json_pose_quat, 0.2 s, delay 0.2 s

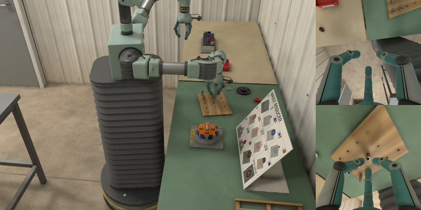R 512 -33 942, 0 0 -100, -93 -36 0, 23, tips 0 -20 147, 17 10 147, -17 10 146. L 355 252 1195, 0 0 -100, 22 -97 0, 45, tips 0 31 147, 27 -15 147, -27 -15 147. Base. Camera 169 -1532 1965, 0 81 -59, 100 -3 -4
{"right": {"position": [0.512, -0.033, 0.942], "rotation": [0.000, -0.826, 0.564, 0.002], "gripper": 0.023, "thumb": [0.000, -0.020, 0.147], "index": [0.017, 0.010, 0.147], "middle": [-0.017, 0.010, 0.146]}, "left": {"position": [0.355, 0.252, 1.195], "rotation": [0.002, 0.994, 0.113, 0.001], "gripper": 0.045, "thumb": [0.000, 0.031, 0.147], "index": [0.027, -0.015, 0.147], "middle": [-0.027, -0.015, 0.147]}, "base": [0.000, 0.000, 0.000]}

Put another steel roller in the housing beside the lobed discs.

{"right": {"position": [0.512, -0.032, 0.911], "rotation": [0.000, -0.826, 0.563, 0.002], "thumb": [0.000, -0.020, 0.146], "index": [0.016, 0.010, 0.146]}, "left": {"rotation": [0.001, 0.994, 0.113, 0.001], "index": [0.027, -0.016, 0.147]}}
